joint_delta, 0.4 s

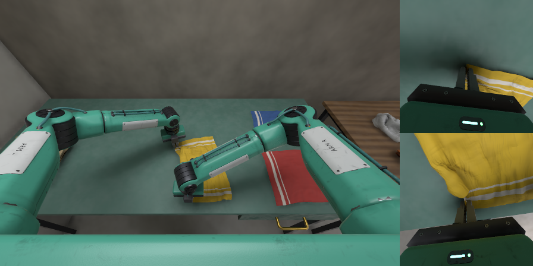R joints 73 8 -116 109 63 -71 110, 355 42 814, 1 0 -100, -1 -100 0, 3. L joints 73 26 -103 79 78 -67 75, 624 128 814, 1 0 -100, 29 -96 0, 6. Torso joints 717. Base. Head 0 50. Camera 129 0 1505, 64 0 -77, 0 -100 0

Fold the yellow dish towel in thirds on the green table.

R501500501503499498503503 L500500501500501499499495 B500500500 E500500
